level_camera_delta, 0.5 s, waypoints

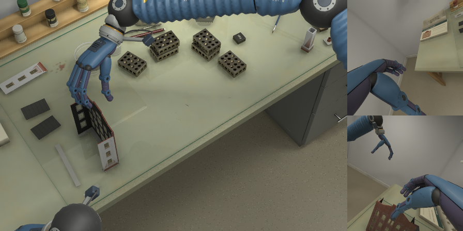R -202 1189 843, -3 85 -52, -74 -37 -56, 53, tips 15 7 144, 23 75 142, 6 75 142, -11 76 138. L -272 1148 421, 0 100 0, 99 0 -17, 116, tips 15 27 139, 23 -111 142, 6 -111 142, -10 -112 137. Camera 1410, -1 83 55, 100 1 0

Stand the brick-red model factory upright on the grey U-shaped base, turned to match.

R522451516500500500539t500480498i500521500m500521500r500520500 L500500500500500500500
